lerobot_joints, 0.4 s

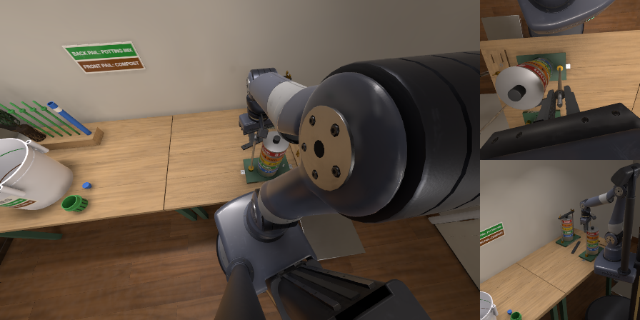R joints 14 -1 115 0 66 168, 309 -60 1078, 0 0 -100, 3 100 0, 19. Torso joints 547. Base. Head -23 61. Camera 1 128 1555, 45 -19 -87, -38 -92 0
{"j1.pos": 13.8, "j2.pos": -1.2, "j3.pos": 115.4, "j4.pos": 0.1, "j5.pos": 65.9, "j6.pos": 167.9, "grip.pos": 17, "t1.pos": 547.3, "forward.pos": 0.0, "left.pos": 0.0, "turn_left.pos": 0.0, "pan.pos": -22.6, "tilt.pos": 60.7}

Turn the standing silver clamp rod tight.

{"j1.pos": 13.8, "j2.pos": -1.4, "j3.pos": 115.6, "j4.pos": 0.1, "j5.pos": 65.6, "j6.pos": 120.4, "grip.pos": 31, "t1.pos": 547.3, "forward.pos": 0.0, "left.pos": -0.1, "turn_left.pos": 0.0, "pan.pos": -22.6, "tilt.pos": 60.7}
